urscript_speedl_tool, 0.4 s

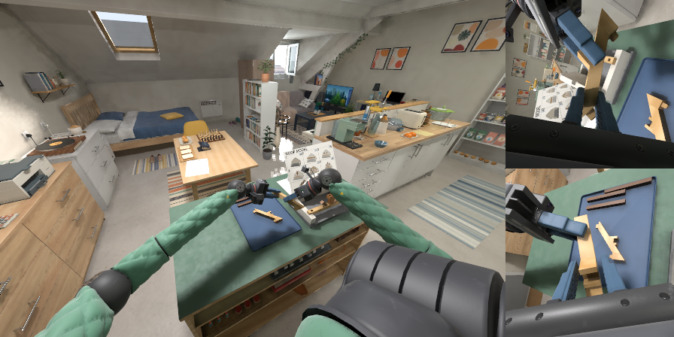R 167 545 595, -67 71 23, 62 36 69, 35. L 118 546 629, 90 34 26, -28 93 -23, 18. Base. Camera 1610, 0 54 84, 100 0 0

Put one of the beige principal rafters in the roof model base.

speedl(in_tool([-0.001, 0.000, 0.002, 0.00, 0.00, 0.00]), a=5) # right
rq_move(254) # right
speedl(in_tool([0.001, -0.001, 0.000, 0.00, 0.00, 0.00]), a=5) # left
rq_move(255) # left
set_base([0.000, 0.000, 0.000])
